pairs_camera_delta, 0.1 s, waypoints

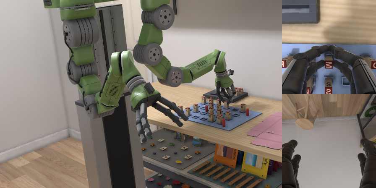R 71 100 1181, 52 79 -34, 77 -25 58, 126, tips 18 -74 147, 18 74 147, -18 74 147, -18 -74 147. L 467 29 2093, 32 84 45, 65 15 -74, 0, tips 18 5 146, 18 -7 146, -18 -15 146, -18 15 146. Base. Camera 1518, -10 -95 -28

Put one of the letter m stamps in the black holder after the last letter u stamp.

R: position x=+0 y=+0 z=+0 rotation rx=+0.5 ry=-0.1 rz=+0.2 | L: position x=+0 y=-1 z=+0 rotation rx=+0.0 ry=-0.5 rz=-0.2 thumb thumb_x=+0 thumb_y=-2 thumb_z=-1 index index_x=+0 index_y=+3 index_z=-1 middle middle_x=+0 middle_y=+4 middle_z=-1 ring ring_x=+0 ring_y=-5 ring_z=-1 | base forward=+0 left=+0 turn_left=+0.0
